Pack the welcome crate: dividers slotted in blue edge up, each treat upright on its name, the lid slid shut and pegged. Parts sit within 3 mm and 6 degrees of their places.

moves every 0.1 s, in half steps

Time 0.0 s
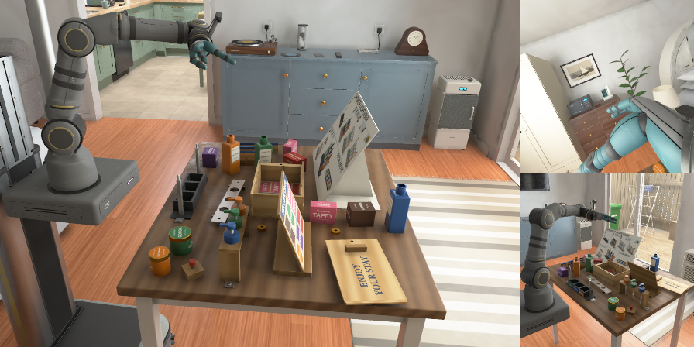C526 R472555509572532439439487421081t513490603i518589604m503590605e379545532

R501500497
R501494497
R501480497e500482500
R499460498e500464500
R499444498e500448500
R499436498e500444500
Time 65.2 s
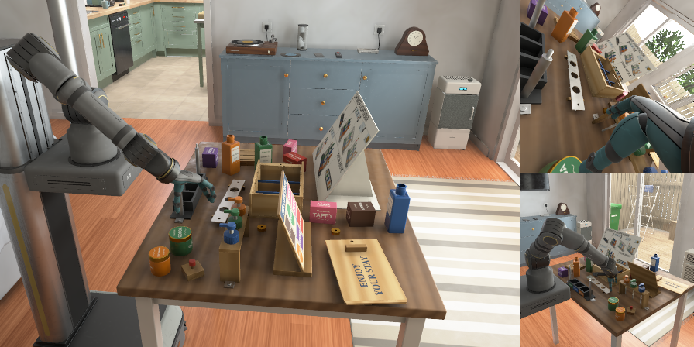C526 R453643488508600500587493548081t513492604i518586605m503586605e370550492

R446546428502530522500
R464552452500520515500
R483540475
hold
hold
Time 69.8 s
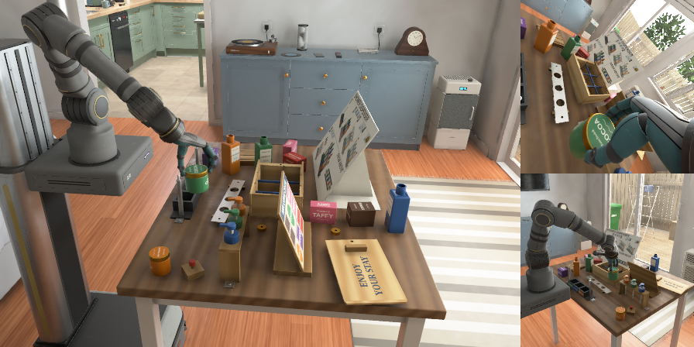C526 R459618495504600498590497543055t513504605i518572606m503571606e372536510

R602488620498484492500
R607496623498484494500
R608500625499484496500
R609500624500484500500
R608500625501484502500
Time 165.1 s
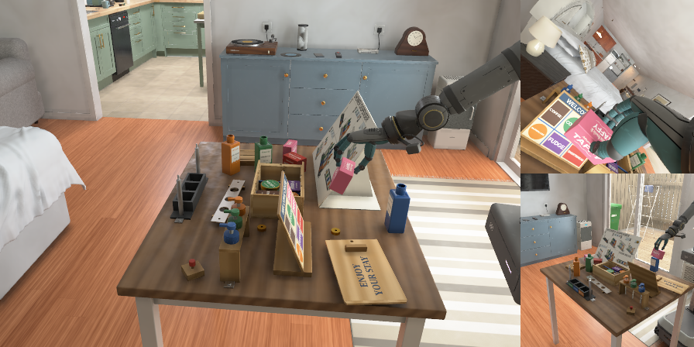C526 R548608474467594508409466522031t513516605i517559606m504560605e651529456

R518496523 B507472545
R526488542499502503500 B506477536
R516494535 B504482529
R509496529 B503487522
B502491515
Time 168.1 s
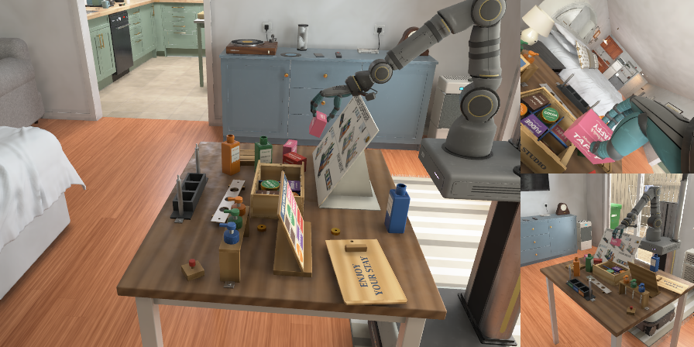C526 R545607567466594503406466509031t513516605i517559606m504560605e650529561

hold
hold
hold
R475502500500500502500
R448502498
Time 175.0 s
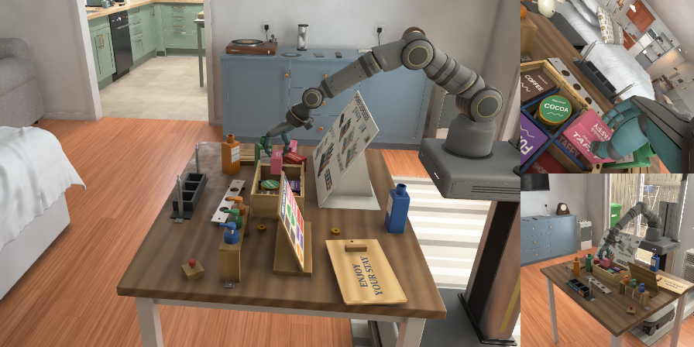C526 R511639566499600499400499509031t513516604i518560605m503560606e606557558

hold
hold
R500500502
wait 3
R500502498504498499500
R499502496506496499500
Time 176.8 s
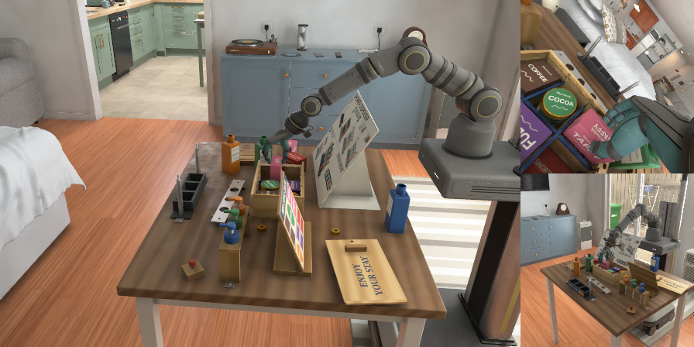C526 R511646566500600502400500507031t513516604i518560605m503560605e604560557

R500532502
R502540501
R502546500
R500546500
R500540500
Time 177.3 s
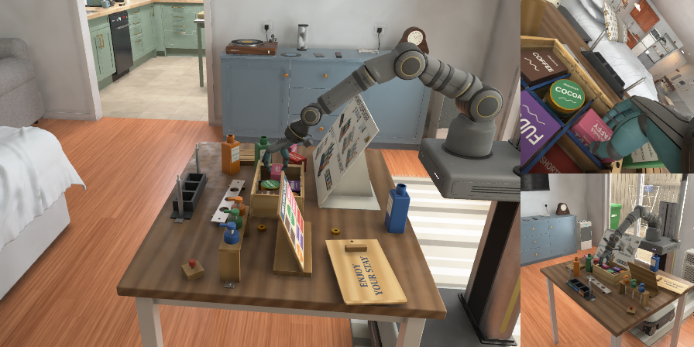C526 R511654566500600502400500507031t513516604i518560605m503560605e602564558

R500532500
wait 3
R500506502
hold
hold
R500490502
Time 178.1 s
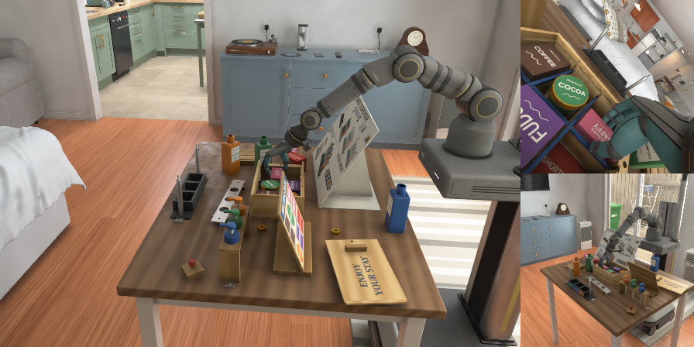C526 R511656566500600502400500507031t513516604i518560605m503560605e601566558

R500474502
R500460500
R500452500
R500450500
R500448502
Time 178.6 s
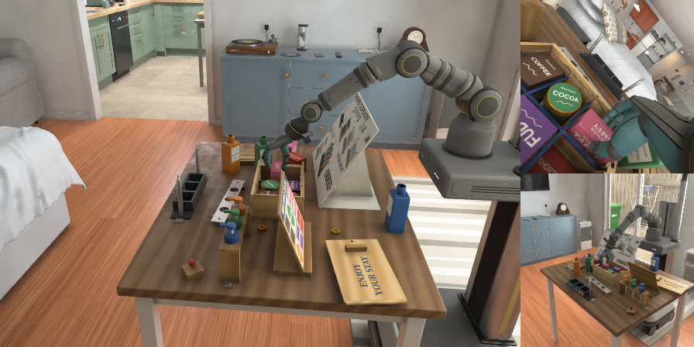C526 R511649566500600502400500507031t513516604i518560605m503560605e603562557

R500450502
R500452502
R500452502
R500458502
R500470500
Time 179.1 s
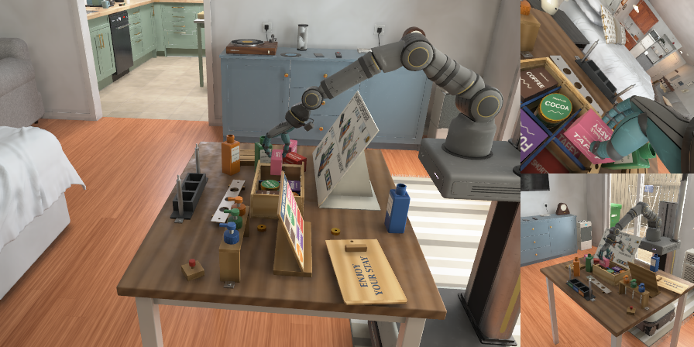C526 R511639566500600502400500507031t513516604i518560605m503560605e606557557

R500486500
hold
hold
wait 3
R500504500496500499500
R500506498493500498500
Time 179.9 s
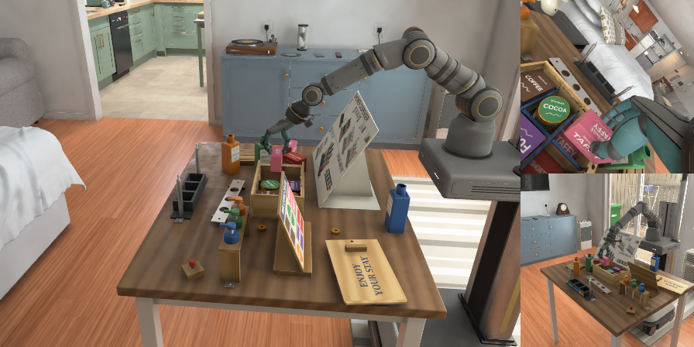C526 R511637566500600502400500507031t513516604i518560605m503560605e607556557

R500514500
R500522500496500499500
R500528502
R500530500
R501528504
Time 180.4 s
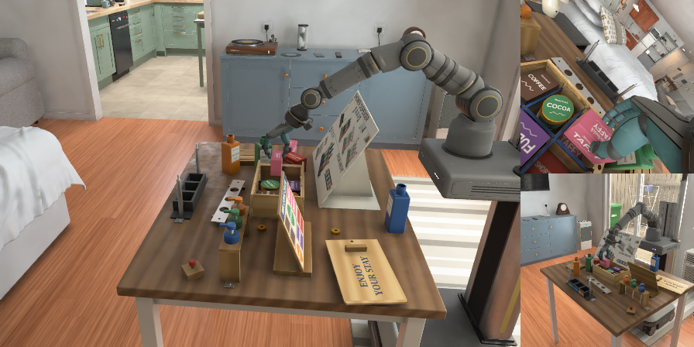C526 R511641565501600499400501507031t513516604i518560605m503560605e605558558

R501524506
R499522506
R499522504
R499524502t499508499m500497500
R500524500
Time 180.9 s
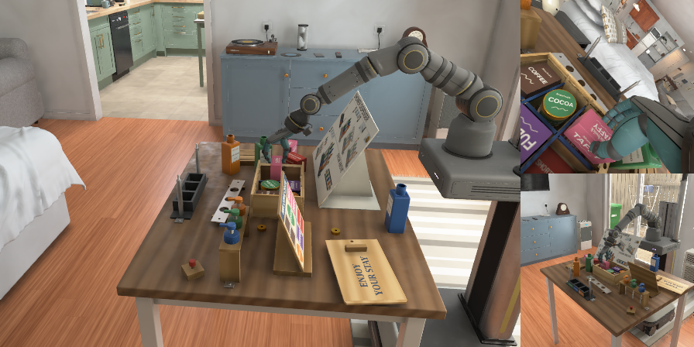C526 R511646566501600499400501507031t513516604i518560605m503560605e604560559

R502532500
R502540500
R502546501
R500546502
R500540502
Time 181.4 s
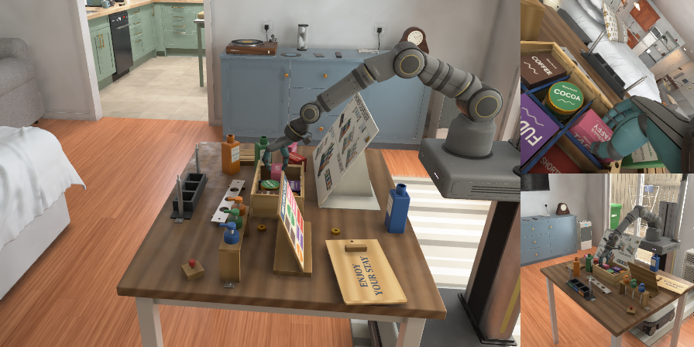C526 R511653566501600499400501507031t512516604i518560605m503560606e602564560

R500532500
hold
R500510500
hold
hold
R500490502
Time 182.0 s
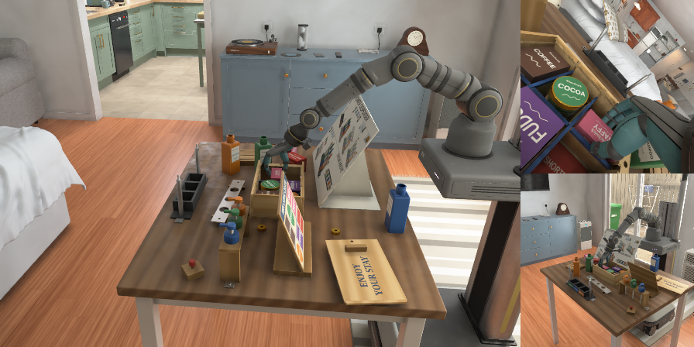C526 R511657566501600499400501507031t512516604i518560605m503560606e601566560

R500474502t501508499i500496500m500497499
R500458502
R500452502
R502452500
R500450500
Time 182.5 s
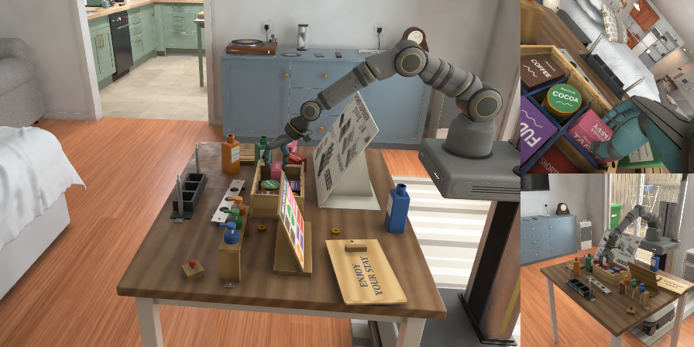C526 R511649566501600499400501507031t512516605i518560606m503560606e603562560

R500450500
R500450502e516472490
R500452502e516474490
R500458500e514478490
R500470502e511484495
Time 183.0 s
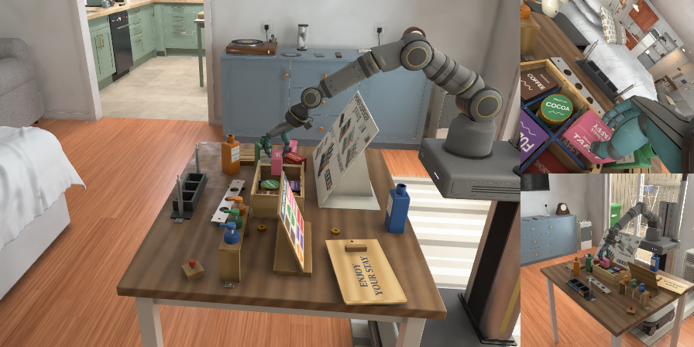C526 R511639566501600499400501507031t512516605i518560606m503560606e606557558

Re507490496
hold
Rt502508499i499495499
hold
hold
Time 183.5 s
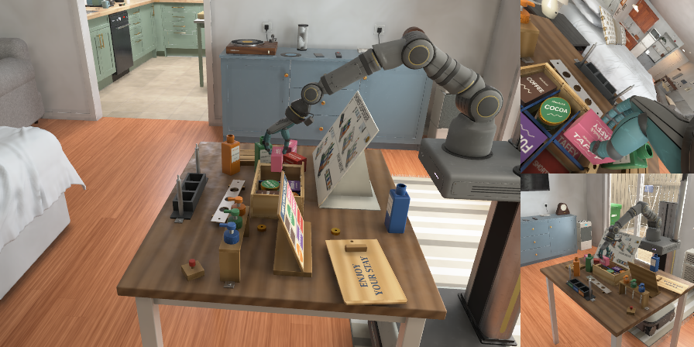C526 R511637566501600499400501507031t513516605i517560606m503560606e606556558

hold
R501502498499502502500
R501506496499504504500
R501514496
R502522500
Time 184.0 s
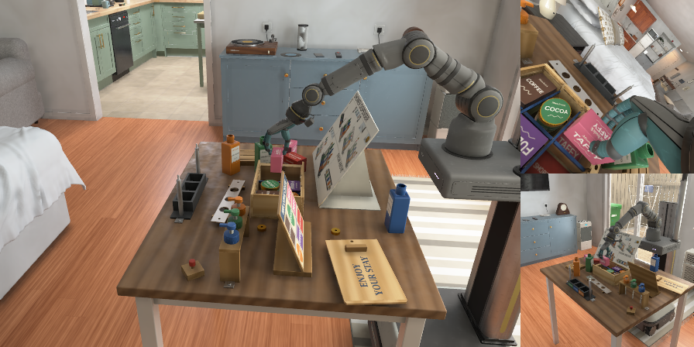C526 R511638565499600499400499508031t514516605i517560606m503560606e607556557

R500528502t499508499
R500528502
R499528504
R501526504
R499524504
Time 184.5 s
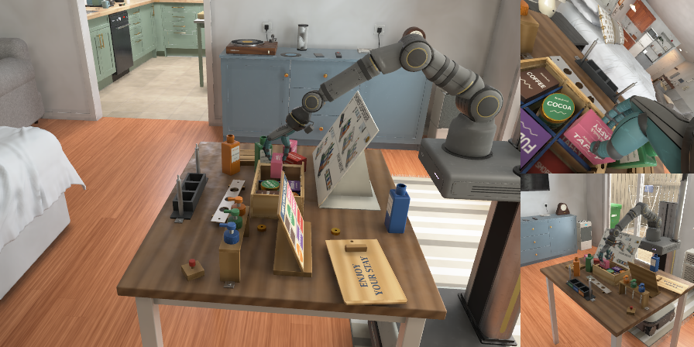C526 R511643565499600499400499509031t513516605i517560606m503560606e605558558

R499522502
R499522502
R500524502
R500532502
R502538500
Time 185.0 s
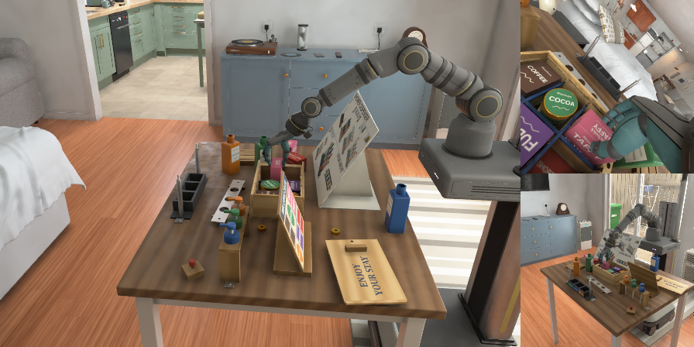C526 R511648566499600499400499508031t513516605i517560606m503560606e604561558

R502544500
R502544500
R500538502
R500530502
R500518500
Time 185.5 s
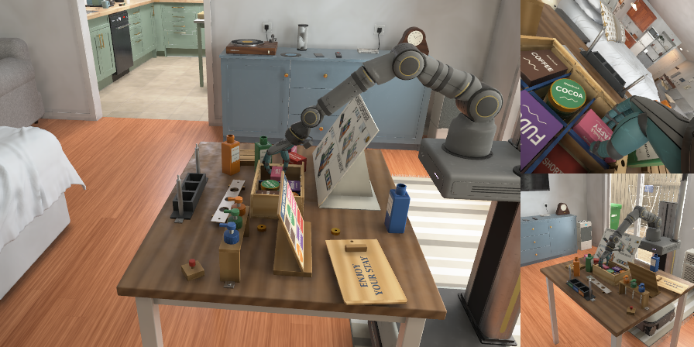C526 R511655566499600499400499509031t513516605i517560606m503560606e602565559

R500510500
hold
hold
Rt499496500i500503500m500503500
Rt499495500
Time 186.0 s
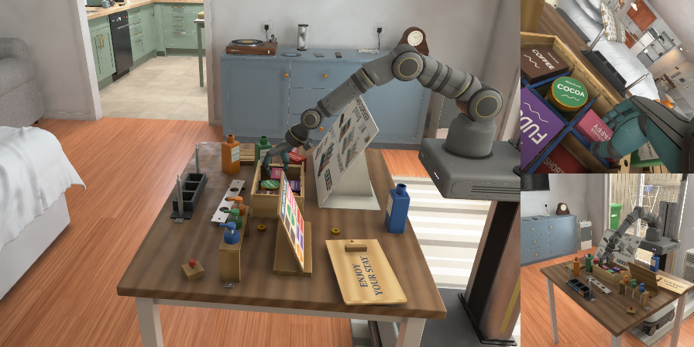C526 R511656566499600499400499509032t512516605i517560606m503561606e601566559

Rt499494500
Rt499497500
Rt500501500
Rt500503500
Ri500501500
